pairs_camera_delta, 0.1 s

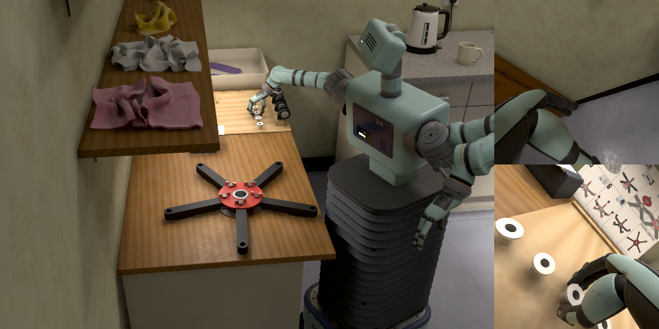R 44 -230 2413, 0 84 54, -99 6 -9, 23, tips 13 21 104, 20 57 105, 5 56 105. L 429 167 1250, 0 84 54, 75 -36 56, 81, tips 13 10 103, 18 -89 104, 3 -90 105. Base. Camera 1123, 0 -84 -54

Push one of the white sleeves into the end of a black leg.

R: grip=-8 thumb thumb_x=+0 thumb_y=+4 thumb_z=+0 index index_x=+0 index_y=-4 index_z=+0 middle middle_x=+0 middle_y=-5 middle_z=+0 | L: position x=+0 y=+0 z=+0 rotation rx=+0.1 ry=+0.0 rz=+0.0 thumb thumb_x=+0 thumb_y=+0 thumb_z=+0 index index_x=+0 index_y=+0 index_z=+0 middle middle_x=+0 middle_y=+0 middle_z=+0 | base forward=+0 left=+0 turn_left=+0.0
